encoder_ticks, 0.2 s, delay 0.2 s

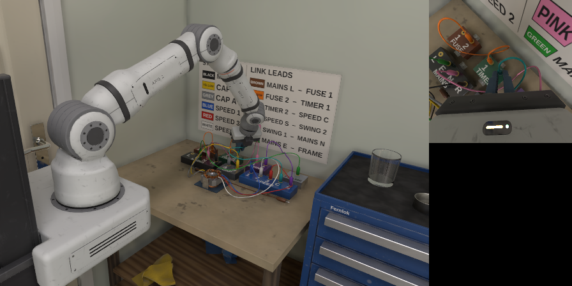R joints 9 60 78 55 36 -104, 772 -4 74, 36 43 -83, 78 -63 1, 11. Torso joints 602. Base. Camera -376 -642 602, 78 52 -36, 56 -82 3
2150,2729,2940,2675,2456,861,11,602,0,0,2048

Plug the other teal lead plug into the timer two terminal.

2143,2744,2926,2677,2452,864,0,602,0,0,2048
